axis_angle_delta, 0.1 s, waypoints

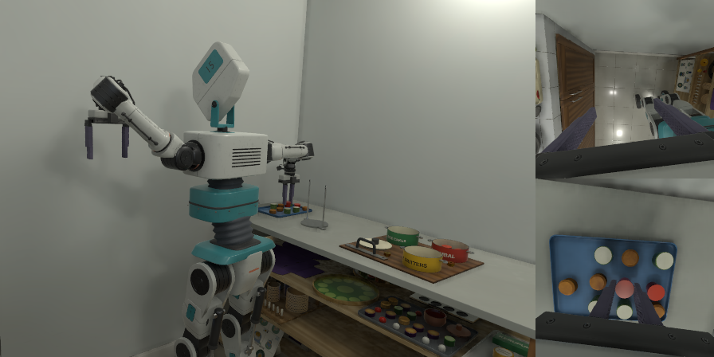R 234 -746 51, 0 0 -100, -23 -97 0, 38. L 330 339 362, 0 0 -100, 0 -100 0, 128. Base. Camera -1024 1128 527, 60 -79 -15, -79 -61 6

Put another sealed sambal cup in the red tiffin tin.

right position: -2.4 -1.4 4.3; rotation: 0.12 0.10 0.99 0.5; gripper: 3.6
left position: 0.0 0.0 0.0
base: 0.0 0.0 0.0
